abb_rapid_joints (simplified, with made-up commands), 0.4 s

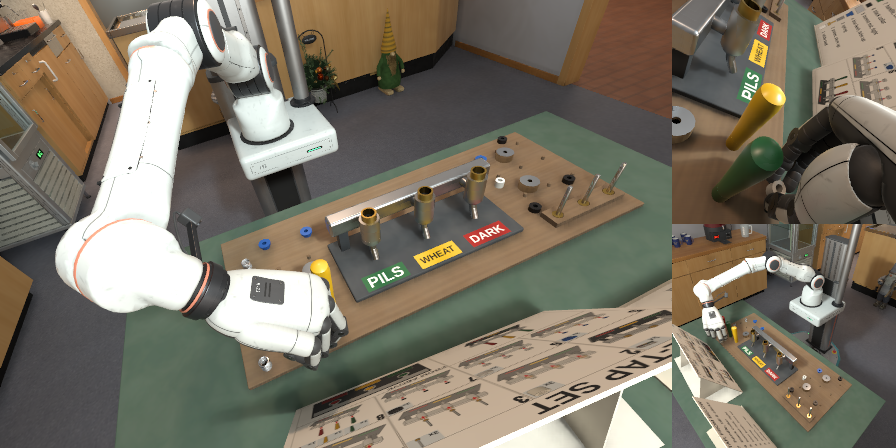R joints 19 55 53 12 91 -130, 758 -92 44, 0 0 -100, 29 96 0, 9, tips 21 50 177, 34 80 178, 9 81 178, -14 58 84, -31 58 76. Torso joints 462. Base. Camera 1016 -73 518, -69 17 -70, 36 92 -14
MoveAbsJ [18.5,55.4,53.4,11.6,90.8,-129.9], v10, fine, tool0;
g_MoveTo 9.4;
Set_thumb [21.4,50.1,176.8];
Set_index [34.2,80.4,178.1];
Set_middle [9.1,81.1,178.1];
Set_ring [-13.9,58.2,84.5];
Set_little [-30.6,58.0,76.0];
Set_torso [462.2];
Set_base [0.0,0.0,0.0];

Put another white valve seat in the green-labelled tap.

MoveAbsJ [17.9,49.6,52.8,8.3,96.8,-127.9], v200, fine, tool0;
g_MoveTo 0.0;
Set_thumb [21.5,55.3,175.5];
Set_index [33.5,77.3,177.1];
Set_middle [9.0,78.3,177.0];
Set_ring [-14.0,58.4,84.3];
Set_little [-30.1,58.0,75.8];
